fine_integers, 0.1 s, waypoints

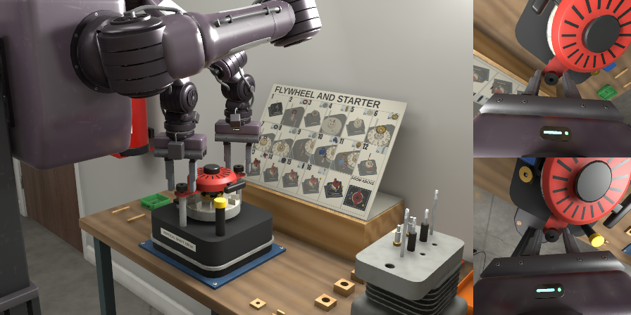R 325 -4 201, 0 0 -100, 56 -83 0, 40. L 511 -5 200, 0 0 -100, -56 83 0, 40. Base. Camera -332 -818 598, 68 66 -30, 70 -72 0
32500,-435,20102,30024,9234,-24,4005,51102,-464,20030,9267,-29999,17,4029,0,0,0

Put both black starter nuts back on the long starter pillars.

32475,-361,20169,29951,9503,-24,4268,51187,-485,20213,9303,-30001,39,3941,-26,59,1
